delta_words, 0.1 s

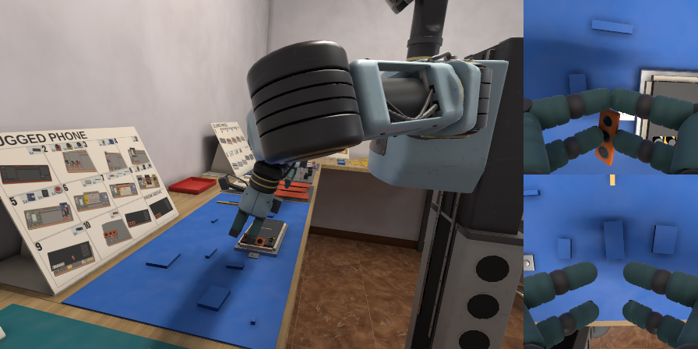R 80 240 941, -25 97 6, 24 0 97, 17, tips 19 -17 109, 19 17 109, -19 17 110, -19 -18 109. L -24 278 594, -26 96 13, 18 -8 98, 0, tips 19 5 108, 19 -6 108, -19 -13 109, -19 9 105. Base. Camera 326, 1 21 98, 100 -6 0

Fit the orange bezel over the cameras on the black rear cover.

R right 0t500500500i500500500m500500501r500500500 L right 18 up 1 away 13 tipnear 2 ccw 31 tipleft 1 open 1t500495497i500507495m500508494r500496499 B500500500
